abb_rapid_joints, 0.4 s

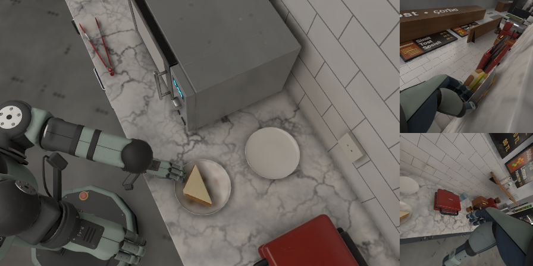R joints 166 -18 49 51 73 -62 -25, 447 46 552, 0 0 -100, 100 0 0, 81, tips 13 -10 103, 18 89 104, 3 90 105, -11 90 102. L joints 88 4 -11 114 0 114 11, 450 288 19, 76 6 -65, -65 -4 -76, 11, tips 12 -28 105, 18 -52 105, 3 -51 105, -10 -52 102. Torso joints 839. Camera 600 41 1181, -11 34 -93, 95 32 1
T_ROB_R: MoveAbsJ [166.2,-18.0,48.7,51.5,72.8,-61.6,-25.4], vmax, fine, tool0;
T_ROB_R: g_MoveTo 80.6;
T_ROB_R: Set_thumb [12.5,-10.3,103.3];
T_ROB_R: Set_index [17.8,89.0,104.3];
T_ROB_R: Set_middle [3.3,89.6,105.3];
T_ROB_R: Set_ring [-10.6,89.9,102.2];
T_ROB_L: MoveAbsJ [87.6,4.3,-10.6,114.5,0.5,113.6,10.5], vmax, fine, tool0;
T_ROB_L: g_MoveTo 10.7;
T_ROB_L: Set_thumb [12.3,-28.2,104.5];
T_ROB_L: Set_index [17.6,-51.7,105.4];
T_ROB_L: Set_middle [3.5,-51.4,105.4];
T_ROB_L: Set_ring [-10.5,-52.4,102.3];
Set_torso [838.8];

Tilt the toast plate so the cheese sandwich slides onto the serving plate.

T_ROB_L: MoveAbsJ [87.3,4.5,-10.5,113.9,0.5,113.7,10.4], vmax, fine, tool0;
T_ROB_L: g_MoveTo 0.0;
T_ROB_L: Set_thumb [12.6,-29.8,104.3];
T_ROB_L: Set_index [17.6,-42.5,105.6];
T_ROB_L: Set_middle [3.4,-42.1,105.5];
T_ROB_L: Set_ring [-10.5,-44.1,102.3];
